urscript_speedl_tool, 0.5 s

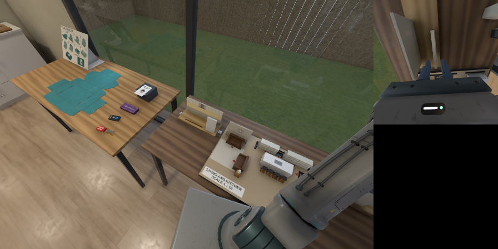R 735 613 177, -1 100 0, -54 0 -84, 25. Base. Camera 777, 0 78 63, 100 0 0

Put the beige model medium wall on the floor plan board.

speedl(in_tool([0.034, -0.003, 0.002, 0.00, 0.00, 0.00]), a=5)
rq_move(196)
set_base([0.000, 0.000, 0.000])
